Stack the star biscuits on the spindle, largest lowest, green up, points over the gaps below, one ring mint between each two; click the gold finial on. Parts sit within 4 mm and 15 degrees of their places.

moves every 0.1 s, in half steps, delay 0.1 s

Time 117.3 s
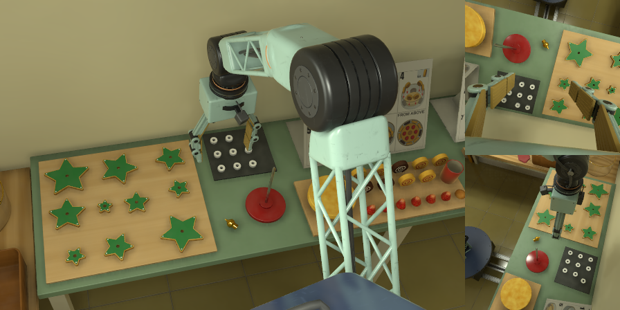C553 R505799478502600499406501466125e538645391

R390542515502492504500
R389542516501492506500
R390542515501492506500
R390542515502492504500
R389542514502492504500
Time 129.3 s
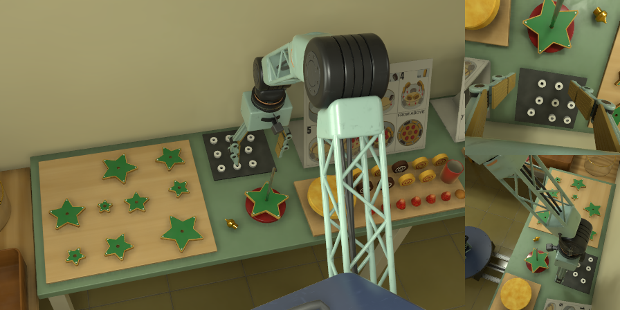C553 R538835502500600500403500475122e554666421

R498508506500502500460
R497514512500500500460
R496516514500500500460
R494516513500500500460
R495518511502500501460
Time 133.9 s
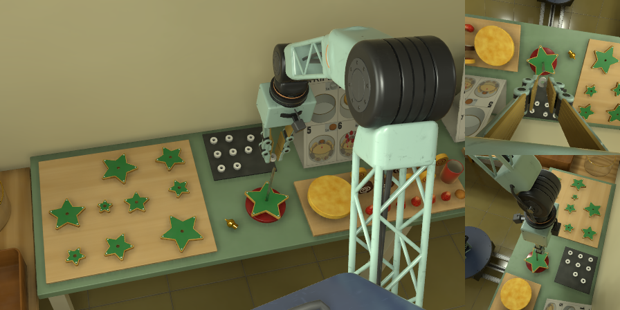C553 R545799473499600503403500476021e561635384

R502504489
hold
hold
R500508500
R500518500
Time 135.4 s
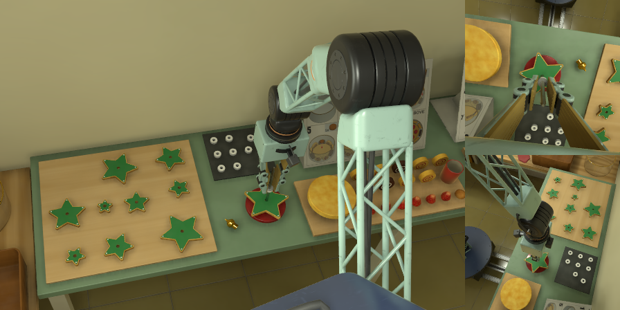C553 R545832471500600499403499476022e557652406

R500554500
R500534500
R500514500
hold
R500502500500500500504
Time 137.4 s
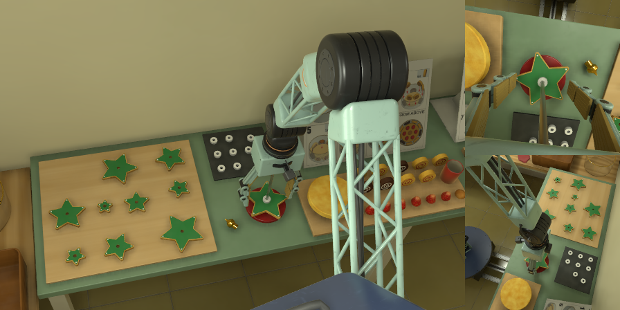C553 R545843471500600500403500476118e556657411

R500498500
R500488500
R501472498
R503464481
R507468452
R491478432
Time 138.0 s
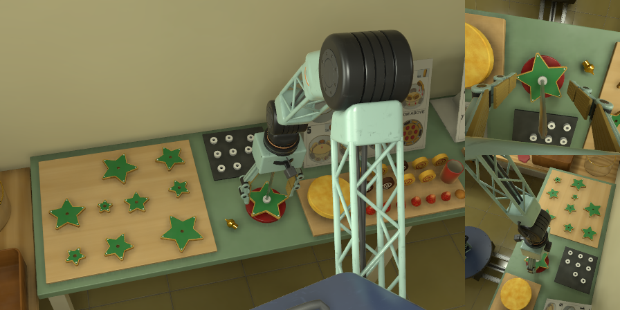C553 R545838470500600500403500476118e557653408

R460486429498498499500
R425494442498496499500
R400500459498496499500
R389502473497494501500
R385502478497494501500
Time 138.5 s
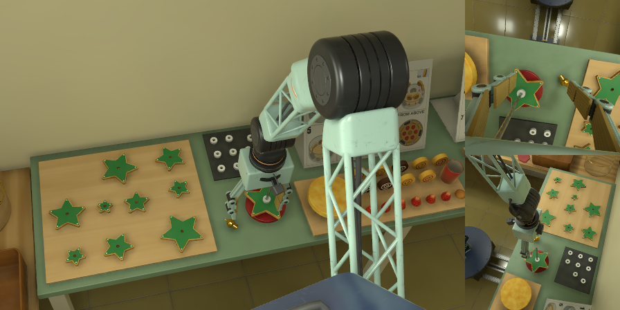C553 R530835454500600502403501474118e545647397

R386502481497494501500
R384502480498494503500
R385504478498494503500
R388504478498494503500
R402502482
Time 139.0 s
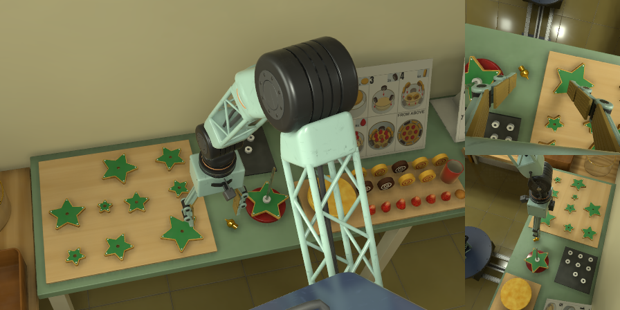C553 R501835448502600501405502469118e526650393

R428502489500498504500
R458500492
hold
hold
hold
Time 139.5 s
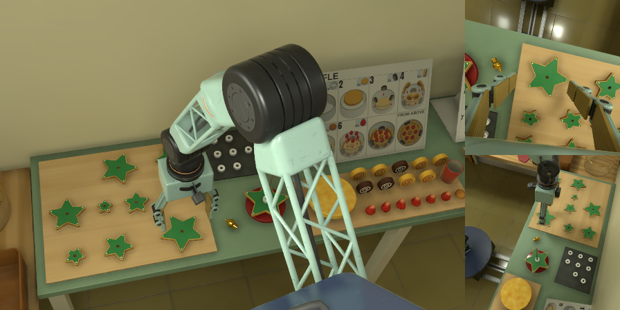C553 R488836446501600501405501468118e521651392

hold
R491510496
R483520494
R478532490
R479536491
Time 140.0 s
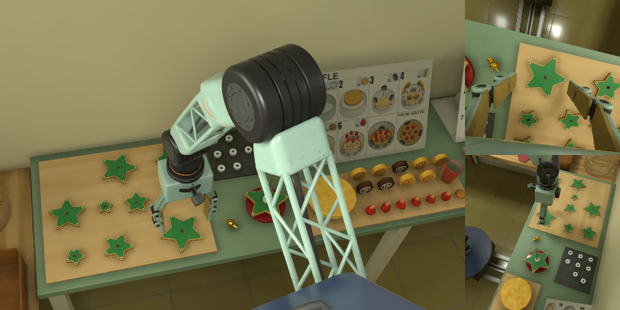C553 R485838445500600500405500467118e518654393

R484542495
R491544496
R497536498
R498524499
R500512500
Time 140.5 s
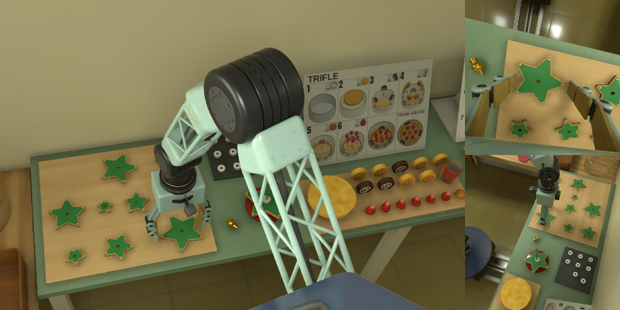C553 R482848444500600500405500468118e513660398

R500506500
hold
hold
R500500500500500500484
hold
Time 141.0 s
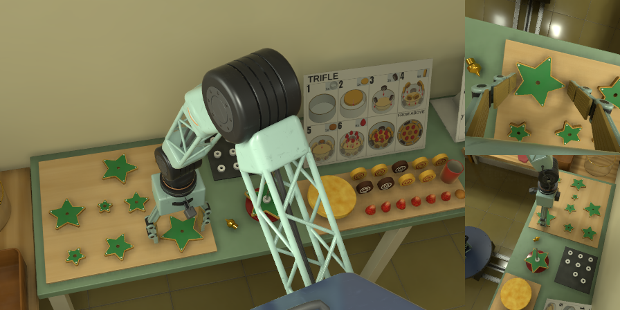C553 R483849444500600500405500468118e513660398

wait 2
R500500500500500500496
hold
R500496500
R500482500
R505460503
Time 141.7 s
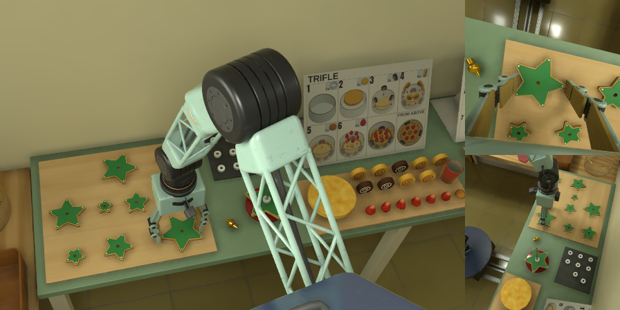C553 R483849444500600500405500468104e513659397

R521434509
R540414516
R552402522498502499500
R556402524498504499500
R556404527498504499500
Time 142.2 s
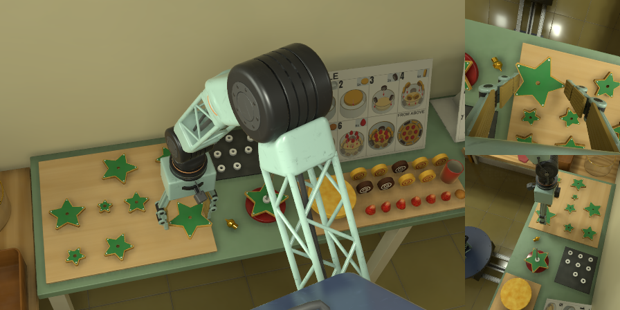C553 R491829448499600501405499468104e527646388

R559404526499504497500
R564408530499506497500
R570416531498506496500
R581430536
R590448542499504497500
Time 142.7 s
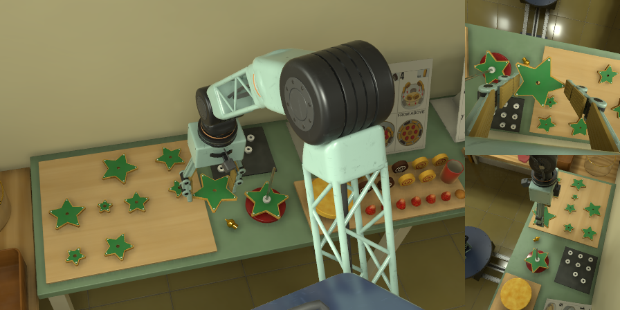C553 R507806455499600501404499472104e543636379

R600470544499506497500
R605484547
R605498547
R600502544500502496500
R578504534
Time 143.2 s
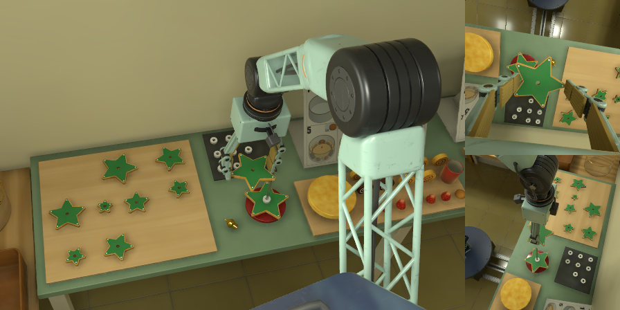C553 R533800466498600499403498475104e557635383

R553502525
R526502512
R509502504
hold
hold
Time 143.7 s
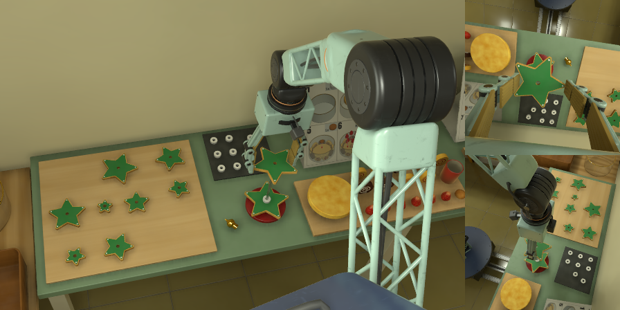C553 R543800470500600500403500475104e560636384

R500508500500502500500
R499518502500504500500
R499530502
R500538500
R500554500
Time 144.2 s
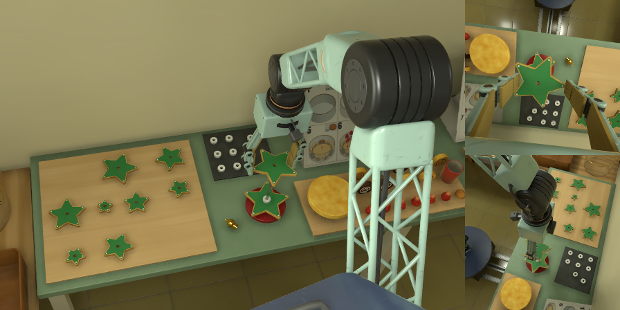C553 R543804470500600500403500477104e559638388

R500570500
R500582500
R500582500
R500580500
R500580500
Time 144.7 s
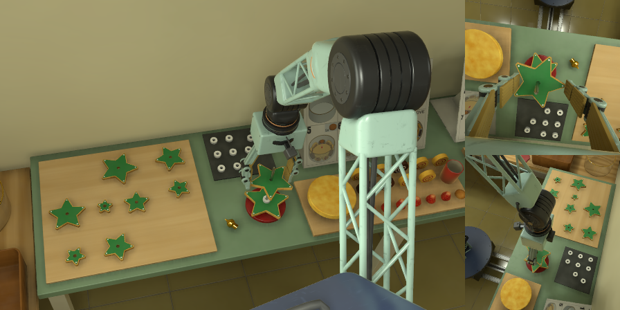C553 R543823470500600499403500477104e557647400

R500578500
R500570500
R500552500
R500532500
R501512498
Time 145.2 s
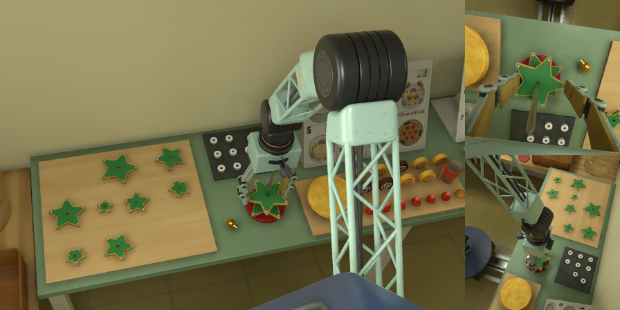C553 R543841470500600500403500477104e555656410

R500504500
hold
hold
R500500500500500500510
hold
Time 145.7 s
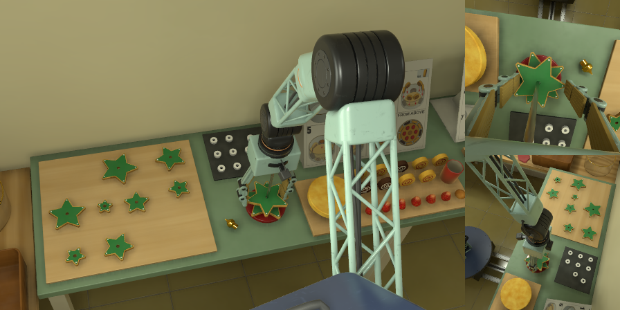C553 R543842470500600500403500477104e555656410

hold
hold
hold
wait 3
R500490500
R500476500
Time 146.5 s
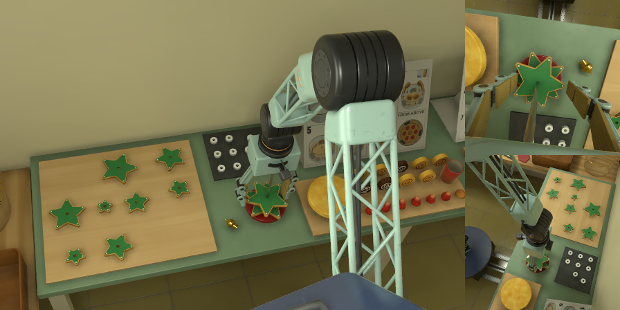C553 R543841470500600500403500477115e555656410

R492468512
R480472535
R467482562
R456492583
R450498592500498500500
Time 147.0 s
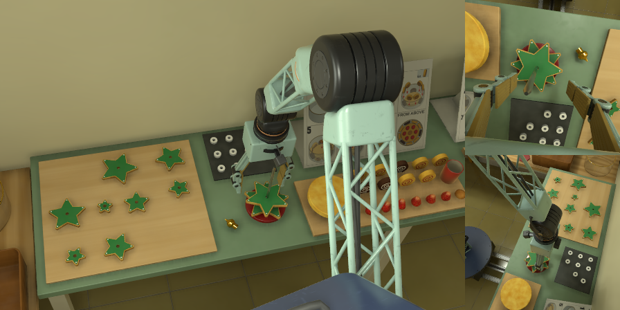C553 R537835481500600500403500477115e552657411

R447502592
R455500580
R466502559
R481500533503498502500
R494500513
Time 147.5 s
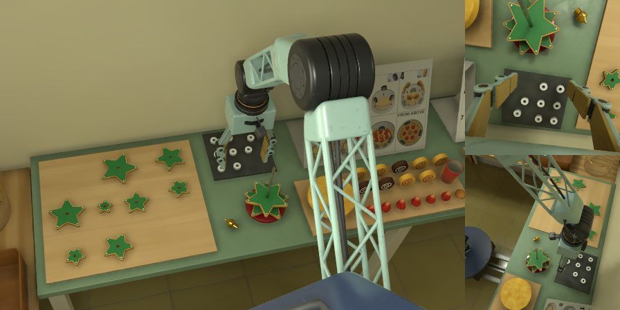C553 R527835499501600498403500476115e547667419

R500500504
hold
hold
R497508505502500501460
R493514510502500501460
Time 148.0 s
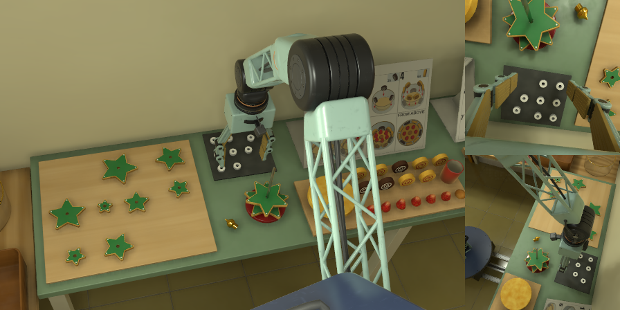C553 R527835500500600500403500475115e547667419

R493518515500500500460
R492518516500500500460
R493520515500500500460
R492524512500500500460
R495524508502500501461
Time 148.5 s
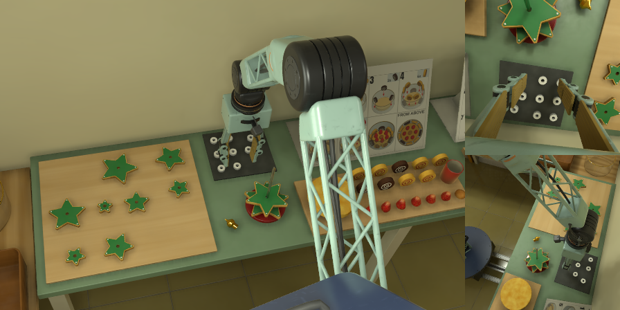C553 R525841503500600499403500475063e545672424

R496524507
R499524502
R499526502
R500526500
R502522501
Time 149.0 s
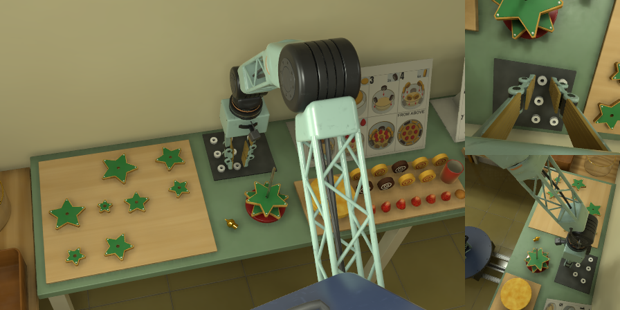C553 R524847504500600500403500475035e544676427

R500512500
hold
hold
hold
R502500501500500500484
hold
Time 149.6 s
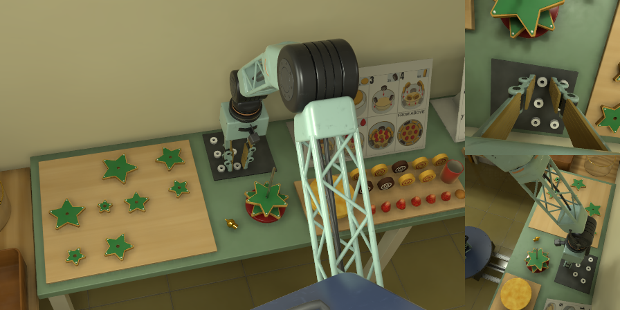C553 R524849504500600500403500475035e544677427

hold
hold
R500498500500500500495
R500482500
R500460496
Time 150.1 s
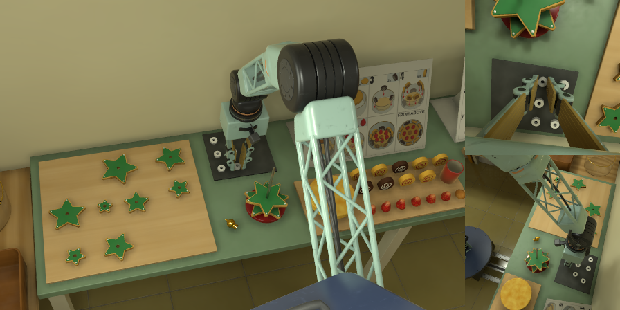C553 R524849504500600500403500475021e544677427

R510428480
R522408466
R528396456
R530396453
R530398450
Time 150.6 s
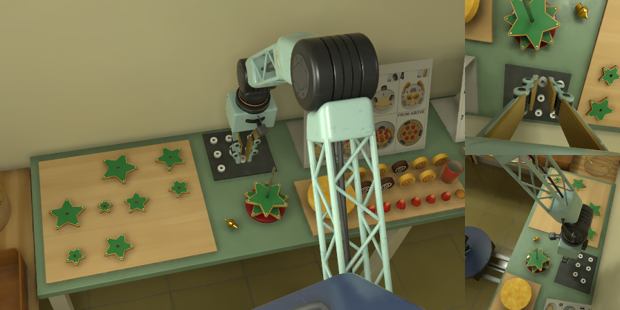C553 R528830499499600502403500475021e549662416

R531396449495500497500
R533400450
R536404445
R544428433
R549454420
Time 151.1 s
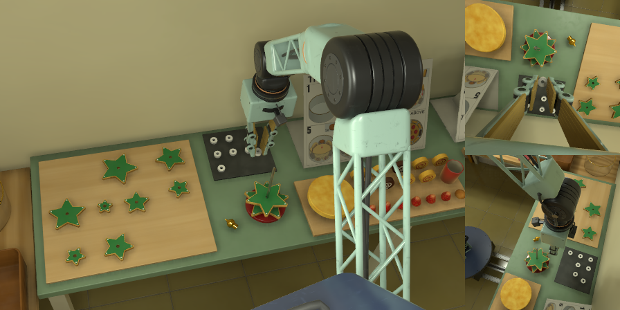C553 R536804486500600502403500475021e556644395

R543484430
R532500451
R515508477
R505504492
hold
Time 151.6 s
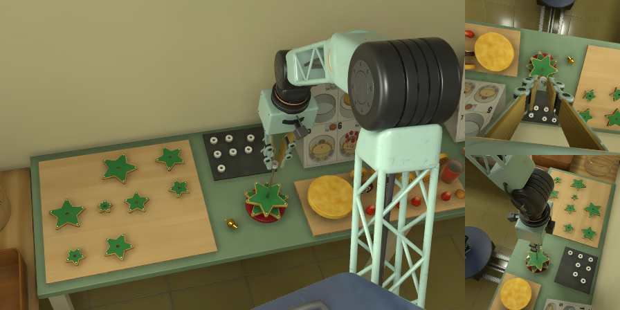C553 R545799471500600501403500475021e561635384

hold
R500510500
R500520500
R502536501
R502550501
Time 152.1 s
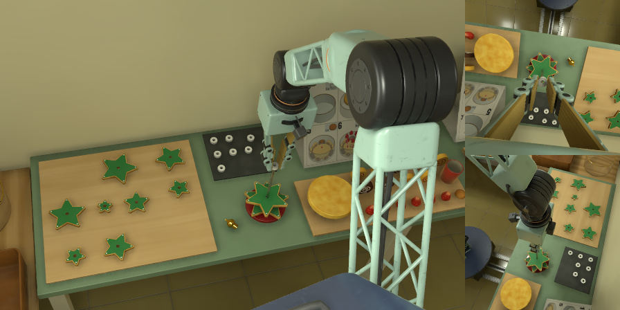C553 R545802471500600500403500475021e561637387

R500570500
R499584502
R500592500
R500592500
R500588500
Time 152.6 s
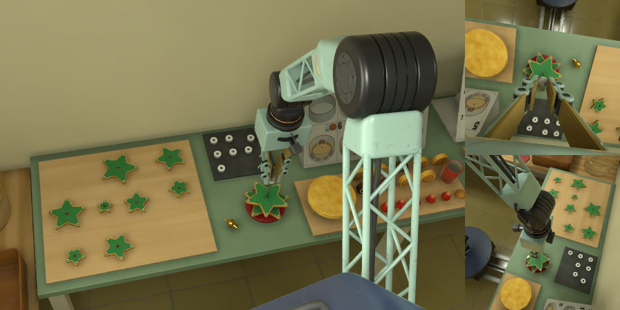C553 R545822471500600499403500475021e558647400

R500584500
R500564500
R501540498
R501516498
hold
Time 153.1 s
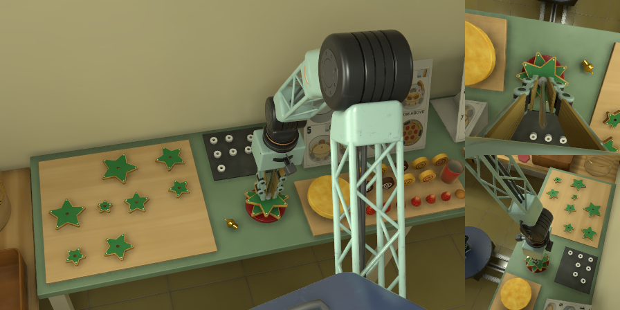C553 R545838471500600500403500475021e557654409

hold
hold
R500502500500500500540
R500502500500500500540
R500502500500500500540
R500500500500500500540
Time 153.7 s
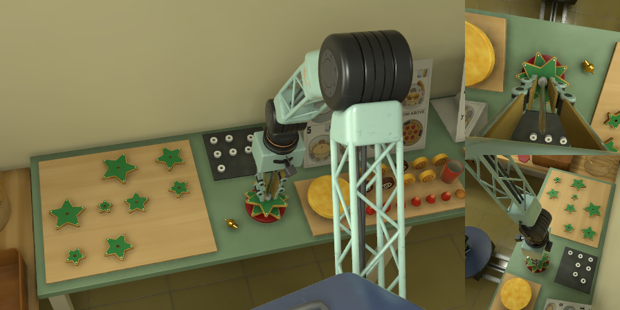C553 R545839471500600500403500475039e557654409

R500500500500500500540
R500500500500500500540
R500500500500500500540
R500498500500500500528
hold
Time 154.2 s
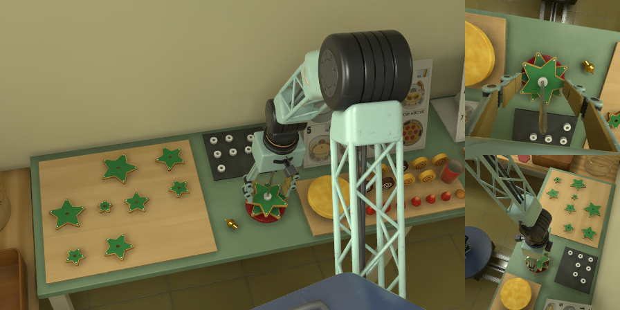C553 R545838471500600500403500475110e557654409

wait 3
R498496499
R499480502
R497466505
R488462526
R471472545
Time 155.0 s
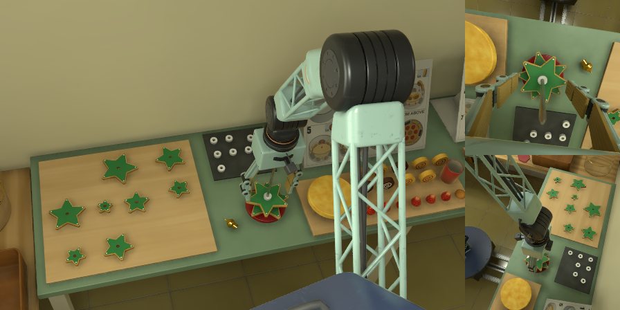C553 R545834472500600501403500475111e557651406

R439486551
R408496543
R388504532500502500500
R385506523502504501500
R384508518502504501500
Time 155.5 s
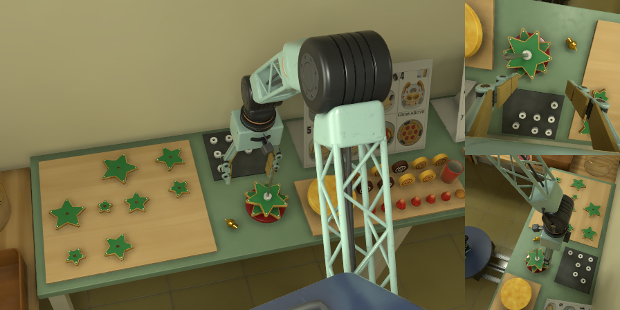C553 R525831483501600499403501476111e544658409

R381506518503504502500
R383508519502506504500
R383508519502506504500
R383506519501506503500
R381508518501506503500
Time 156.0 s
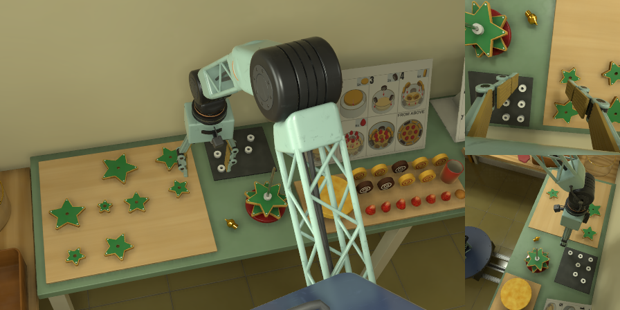C553 R495833488502600500402501481111e526666411

R384506518502506504500
R384508518502506504500
R383506519502506504500
R383508519502504504500
R385508519502504504500
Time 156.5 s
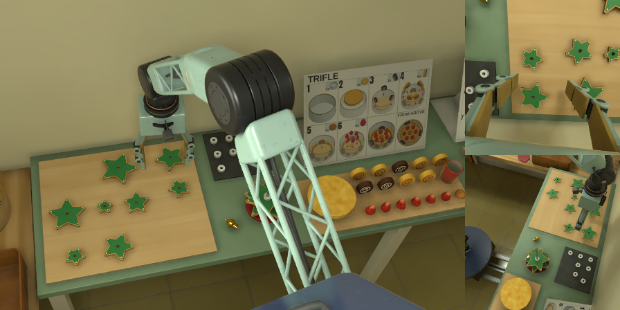C553 R464834492502600499401502487111e509678413

R390508519502504504500
R412508514
R441504510
R472500506
hold
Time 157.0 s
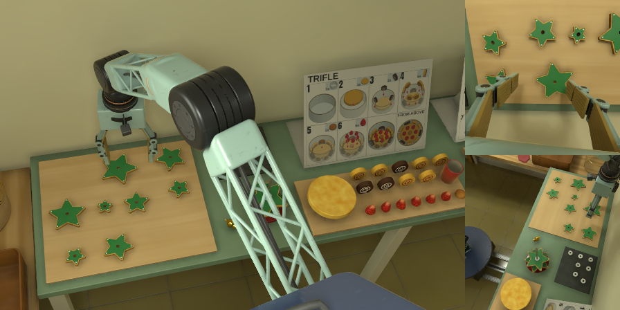C553 R442835496502600499401502489111e498688414

hold
hold
R492510502
R484522502
R479534503
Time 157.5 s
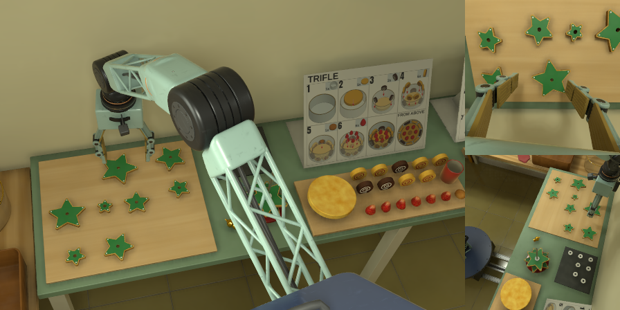C553 R441836496500600500401500489111e497689415

R481538504
R485542505
R492544502
R497536501
R498526499
